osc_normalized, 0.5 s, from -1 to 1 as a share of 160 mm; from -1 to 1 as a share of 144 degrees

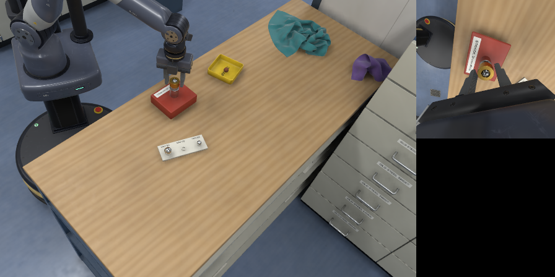R 363 391 959, 0 2 -100, 54 84 2, 42. Camera 1183 64 1883, -50 30 -81, 39 92 10

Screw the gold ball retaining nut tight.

[0.001, 0.001, 0.000, 0.000, -0.003, 0.110, 0.23]
